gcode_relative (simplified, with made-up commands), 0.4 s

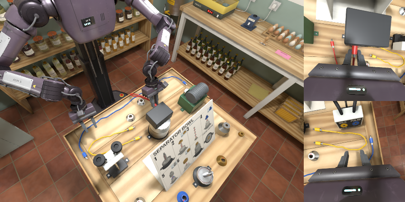R 446 -296 131, 44 -8 -89, -11 -99 4, 36. L 564 39 167, 41 -12 -91, -2 -99 12, 16. Base. Camera 852 -305 867, -37 41 -83, 67 74 7

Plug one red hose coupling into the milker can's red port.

T1 G91 G1 X2.1 Y-0.2 Z-1.0
T2 G91 G1 X-12.6 Y0.1 Z-3.3 A-0.2 B3.5 C-0.2 S0.1
M100 (base) 1.0 -0.1 0.0
